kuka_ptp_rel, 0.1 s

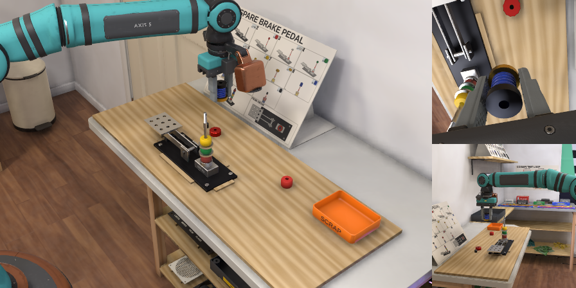R joints 39 12 80 0 88 73, 625 -454 189, 0 0 -100, 93 -37 0, 35. Camera -416 -1116 887, 69 45 -57, 54 -84 -1

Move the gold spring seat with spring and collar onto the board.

PTP_REL {A1 -0.41, A2 0.42, A3 1.28, A4 0.00, A5 -1.71, A6 0.40}
GRIP(25.1)
